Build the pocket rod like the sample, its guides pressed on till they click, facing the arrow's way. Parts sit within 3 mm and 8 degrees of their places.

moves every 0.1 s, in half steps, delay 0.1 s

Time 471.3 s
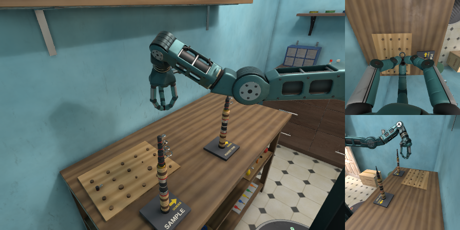C529 R496575413500600504521504402007t500489652i511506652m490506651e559543378

Ri484490490m514493492 B433500499
Ri484490490m514493492 B435500499
Ri484490490m514493492 B439500499
Ri484490490m514493492 B445500499
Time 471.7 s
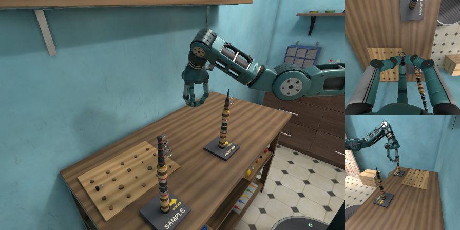C529 R524575418499600504521504402007t500489652i511506652m490506651e587543383

Ri484490490m514493492 B452500500
Ri484490490m514493492 B460500500
Ri484490489m514493492 B468500500
Ri484490489m514493492 B477500500
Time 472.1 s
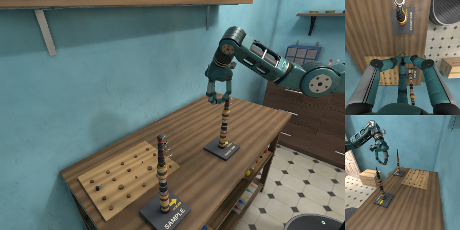C529 R541575421499600504521504402007t500489652i511506652m490506651e601543385

Ri484490490m514493492 B488500500
Ri484490490m514493492
Rt501511494i484490490m514494492
Rt501511494i484490490m514494492
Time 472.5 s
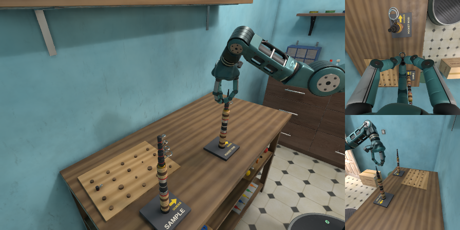C529 R545575422500600504521504402007t500489652i511506652m490506651e608543387

Rt501511494i484490490m514494492
Rt501511494i484490489m514494492
Rt501511494i484490489m514494492
Rt501511494i484490489m514494492
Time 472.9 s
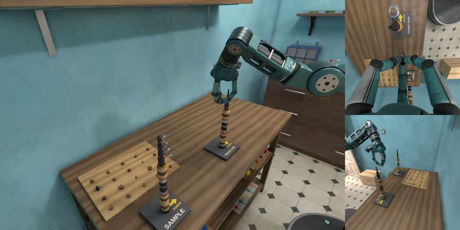C529 R545575422500600504521504402007t500489652i511506652m490506651e608543386

Rt501511494i484490490m514494492
Rt501511494i484490490m514494492
Rt501511494i484490490m514494492
R503490500t501511494i484490490m514494492
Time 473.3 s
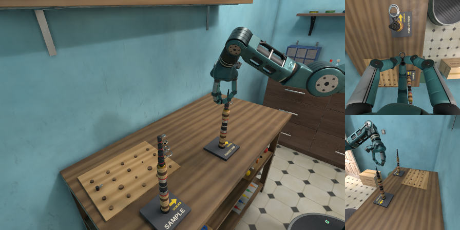C529 R545575422500600504521504402007t500489652i511506652m490506651e608543386

R504476505t501511494i484490489m514494492
R505458509t501511494i484490489m514494492
R509446513t501511494i484490489m514494492
R512438516t501511494i484490490m514494492
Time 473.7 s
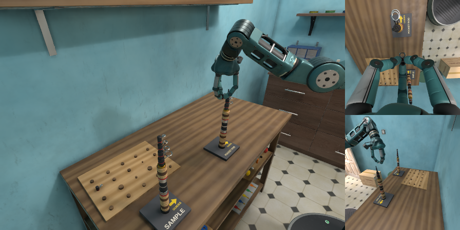C529 R546568423500600504521504402007t500489652i511506652m490506651e607540387

R513442518t501511494i484490490m514494492
R511454519500498500500t501511494i484490490m514494492
R513470521t501511494i484490489m514494492
R515490524t501511494i484490489m514494492
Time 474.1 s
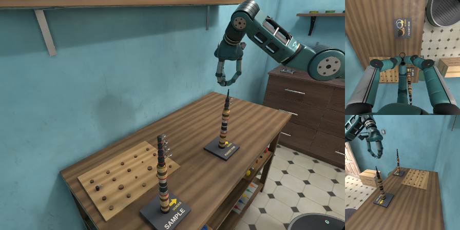C529 R548557427500600504521504402007t500489652i511506652m490506651e607532390

R515510524t501511494i484489489m514494492
R514520522t501511494i484490490m515494492
R514520520t501511494i484490490m515494492
R512514514t501511494i484490490m515494492
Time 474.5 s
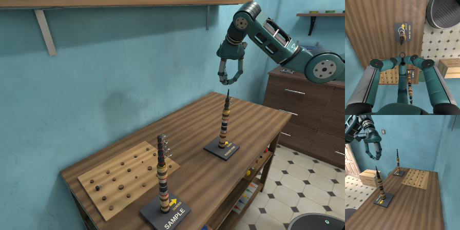C529 R552559432500600504522504402007t500489652i511506652m490506652e609535393

Rt501511494i484489489m515494492
Rt501511494i484489489m515494492
Rt501511494i484489489m515494492
R500500500t501511494i484489490m515494492
Rt501511494i484489490m515494492
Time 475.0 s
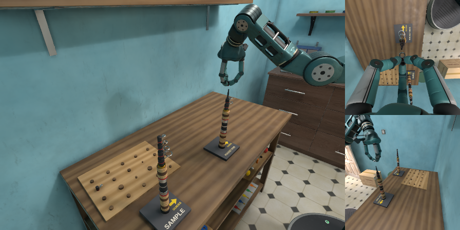C529 R553561433500600504522504402007t500489652i511506652m489506652e609538394

Rt501511494i484489489m515494492
Rt501511494i484489489m515494492
Rt501511494i484489489m515494492
Rt501511494i484489489m515494492
Rt501511494i484489489m515494492
R502502506t501516491i478486484m521490487
R512504516t501521488i473483479m526487482
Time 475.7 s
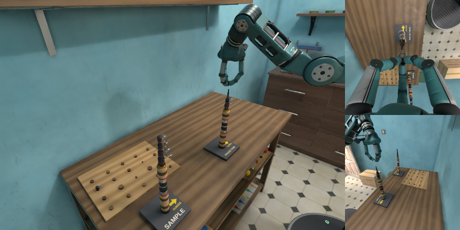C529 R553561434500600504522504402007t500489652i511506652m490506652e610538394

R517512523t501521487i473483478m526487481
R516522518500502500500t501520488i472483478m526487482
R509528511t501520488i472483478m526488482
R503528503t501520488i472483478m526488482
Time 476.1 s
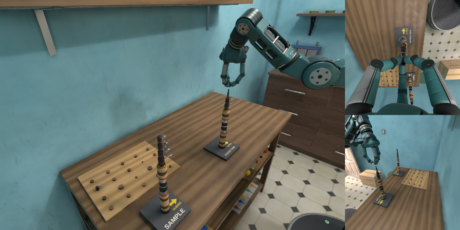C529 R556564438499600504521504402006t500490651i511506652m490506651e611542397

R500526500t501520488i472483478m526488482
R500520500t501520488i472483478m526488482
R500516500t501520488i472483478m526488482
R500514500t501520488i472483478m526488482
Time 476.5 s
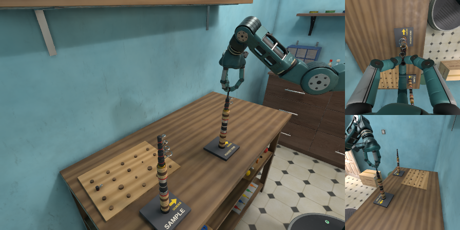C529 R556569438500600504521504402006t500490651i511506652m490506651e612546397

R500512500t501520488i472483478m526488482
Rt501520488i473483478m526488482
Rt501520488i473483478m526488482
Rt501520488i473483478m526488482
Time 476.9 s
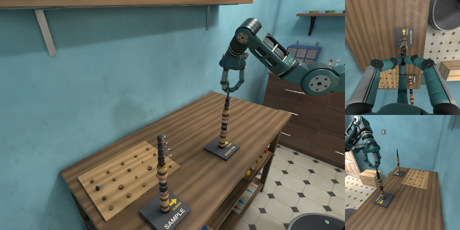C529 R556570438499600504521504402006t500490651i511506652m490506651e612547397

Rt501520488i473483478m526488482
Rt501520488i473483478m526488482
R499510498t501520488i473483478m526489482
R500510500t501520488i473483478m526489482
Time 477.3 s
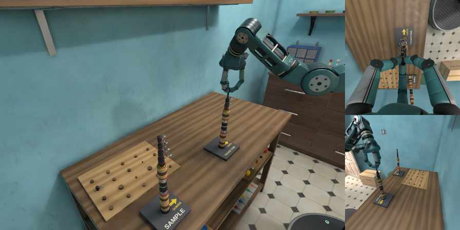C529 R556570438499600504521504402006t500490651i511506651m490506651e612547397

R500506500t501520488i473483478m526489482
Rt501520488i473483478m526489482
R500506497t501520488i473483478m526489482
R499504498t501520488i473483478m526489482
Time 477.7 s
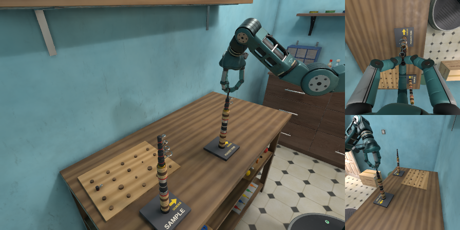C529 R556570438499600504521504402006t500490651i511506651m490506651e612547397

R499504498t501520488i473483478m526489482
R498498501t501520488i473483478m526489482
Rt501520488i472483478m526489482
R501500502t501520488i472483478m526489482
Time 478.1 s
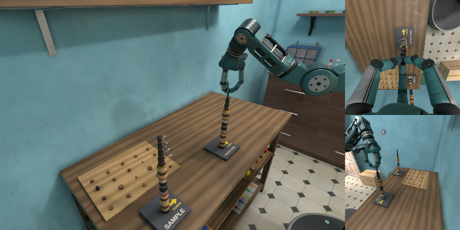C529 R556570438500600504521504402006t500490651i511506652m490506651e612547396

R501504502t501520488i472483478m526489482
R500508500t501520488i472483478m526489483
R498510501t501520488i472483478m526489483
R500508500t501520488i472483478m526489483
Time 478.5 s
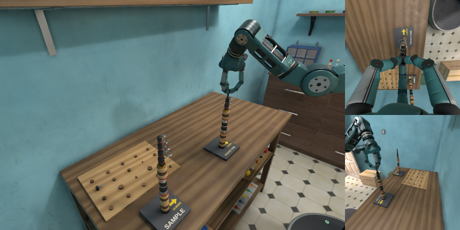C529 R556571438500600504521504402006t500490651i511506652m490506651e612548396

R500506500t501520488i472483478m526489482
R500508500t501520488i472483478m526489482
R500508500t501520488i472483478m526489482
R500508500t501520488i472483478m526489482
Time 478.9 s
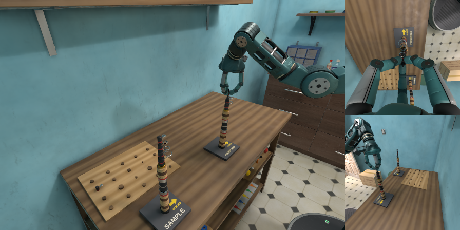C529 R556573438500600504521504402006t500490651i511506652m490506651e612549396

R500508500t501520488i472483478m526489482
R500508500t501520488i472483478m526489482
R500508500t501520488i472483478m526489482
R500508500t501520488i472483478m526489482
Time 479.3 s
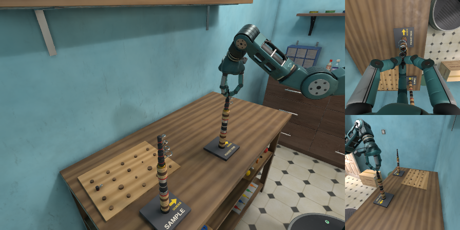C529 R556575438500600504521504402006t500490651i511506652m490506651e613550396

R500506500t501520488i472483478m526490482
R500506500t501520488i472483478m526490482
R500508500502500499500t501520488i472483478m526490482
R500510500t501519488i472483477m526490482
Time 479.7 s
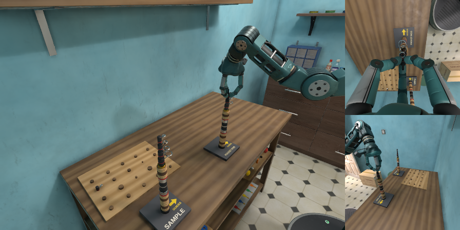C529 R556575438499600504521504402006t500490651i511506651m490506651e613551396

Rt501519488i472483477m526490482
R501512502t501520488i472483478m526490483
Rt501519488i472483478m525490483
R500510500t501519488i472483478m526490483
Rt501519488i472483478m526490483
Rt501519489i472483478m526490483
R498502501500500500500t501519489i472483478m525490483
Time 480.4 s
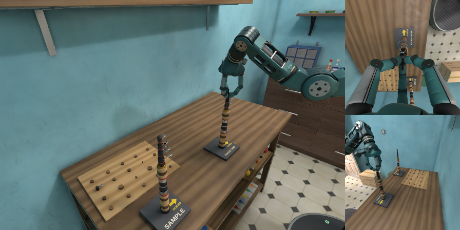C529 R556576438500600505521505402006t500490651i511506651m490506651e613551396

Rt501519489i472483478m526490483
Rt501519489i472483478m525490483
Rt501519488i472483478m525490483
Rt501519488i472483478m525490483
R498504501t501528480i462477462m535484470
R498510501t501536471i456474446m542479455
R498514501t501536470i455474444m543479453
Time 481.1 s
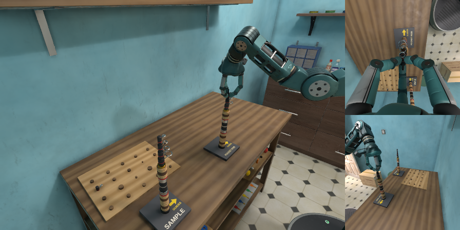C529 R556576438499600505521505402006t500490651i511506651m491505651e613551396

R500518500t502536470m542479454
R500522500t502535470i456474447m542479455
R498526501t502535471m542479455
R498528501t502535471i456474447m542479455
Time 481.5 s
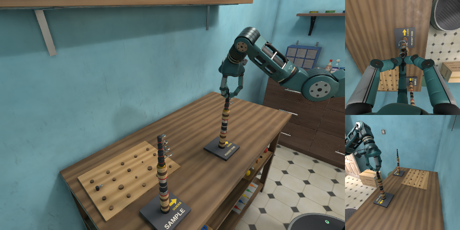C529 R556576438499600505521505402005t500491650i511506651m491505650e613552396

R498532501t500536470i456475450m542476452
R498538501
R498542501
R498546501
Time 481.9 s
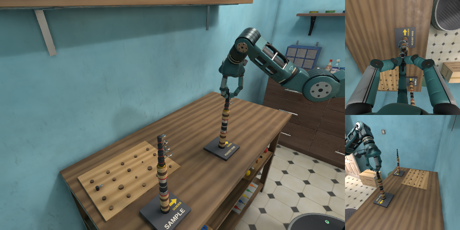C529 R556576438498600506521506402005t500491650i511506651m491505650e613552396

R498552501
R498556501
R498560501
R491506505499500498500
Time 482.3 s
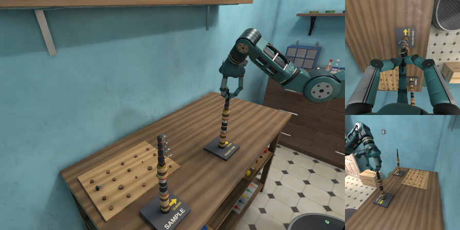C529 R556577438497600507521507402004t500491650i511506650m491505649e613553396

R491506505
hold
hold
hold
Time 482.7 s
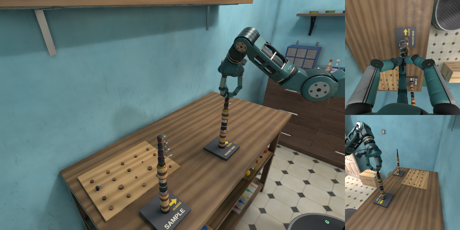C529 R555576438498600506521506402005t500491650i511507651m491505650e613552396

hold
hold
hold
hold
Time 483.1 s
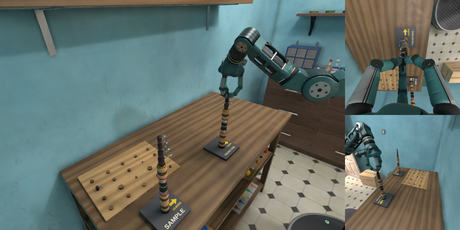C529 R555576438498600506521506402005t500491650i511507651m491505650e613552396

hold
Rt500522486i470483477m528484478
R494508502t500502499i496498499m503498499
Rt500499500i500500501m499500500
R497508503t500499500i501500500
Rt500499499i500500499m499500499
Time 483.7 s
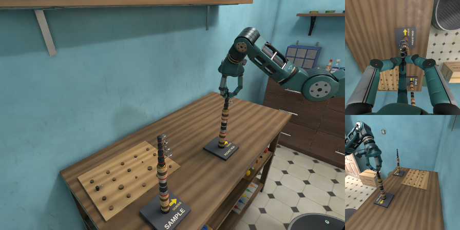C529 R555576438498600506521506402008t500489651i513508652m490506651e613552396

R498504501t500498500i500500499m499501500
R500492500t500496500i501501499m497502500
R502478499t500497500
R506460498
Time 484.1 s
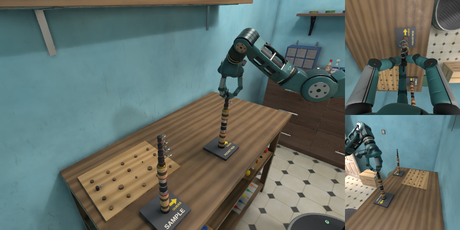C529 R555576438498600506521506402014t500486651i515509652m488507650e613551396

R507448496t500499500
R508444493504498502500t500497501i501500501m498501501
R506448489510494505500t500496502i501501501m497502502
R497462479515490511500t500496502
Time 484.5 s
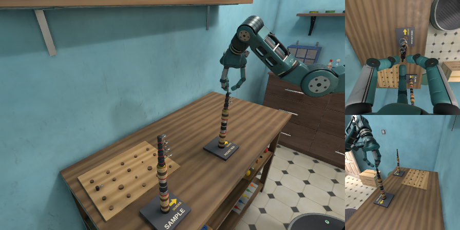C529 R556566438497600507521508403016t500484651i516509651m486508651e612548396

R488478471520486514500t500497501i501501501m497502501
R481490466524482519500
R478500466524482522500
R477506467522482523500
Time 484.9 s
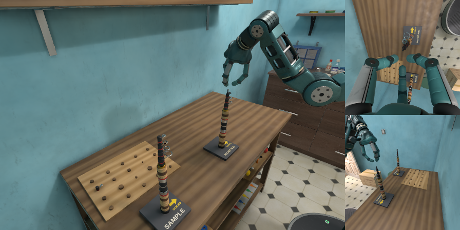C529 R554560432485597520529524407023t500480652i517510653m483510652e612555390

R477510467518482524500
R478512469517482525500
R478512469516482528500
R478512469515482529500
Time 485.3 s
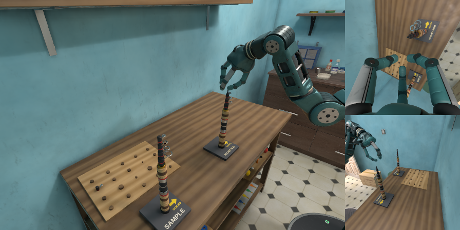C529 R548562426464588531535543417024t500480652i517510653m482510652e616569383

R477514470512482529500
R477514470508482530500
R477514470505482530500
R477510470504486523500
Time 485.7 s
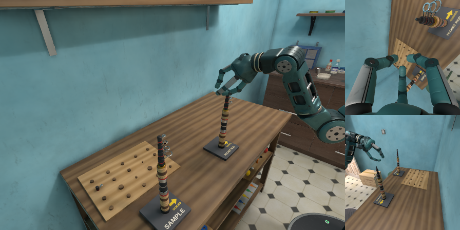C529 R542564419442575532534558426024t500480652i517510653m482510652e623582379

R479508473503492516500
R487504482
hold
hold
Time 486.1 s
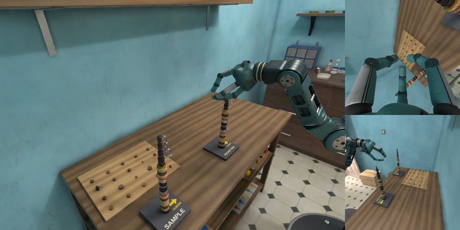C529 R538565413431566529531564430024t500480652i517510653m482510652e627587376

hold
hold
B500500501
B500500508
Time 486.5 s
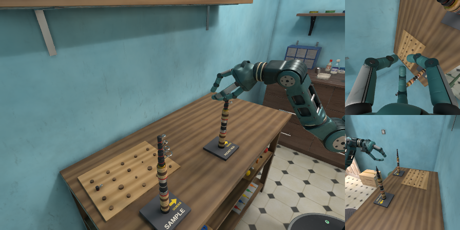C529 R538565413431566529531564430024t500480652i517510653m482510652e627587376

B500500522
R500500497 B500500539
B500500553
R499500496 B500500563
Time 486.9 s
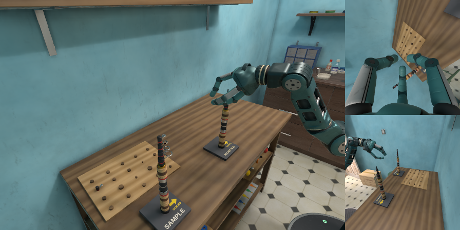C529 R535565399428566523537564432024t500480652i517510653m482510652e627587371

R499500496 B500500569
R501500497500498500500 B500500571
B500500568
B500500562
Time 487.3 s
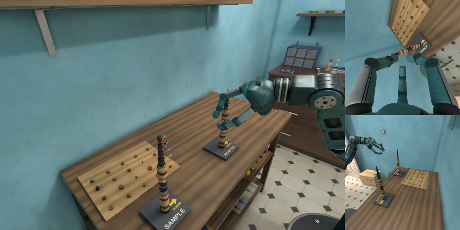C529 R532565362425566507551564442024t500480652i517510653m482510652e628587354

B500500554
R499500503 B500500542
B500500526
R499500504 B500500510
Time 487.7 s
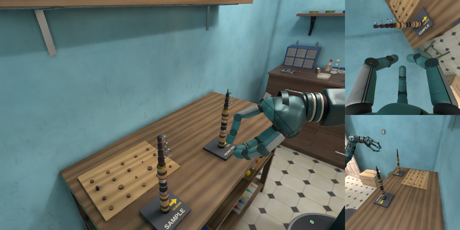C529 R535565335425566496559564451024t500480652i517510653m482510652e632587340

R499500504 B504500500
B510500495
R498502499500502500500 B518500492
B525500490
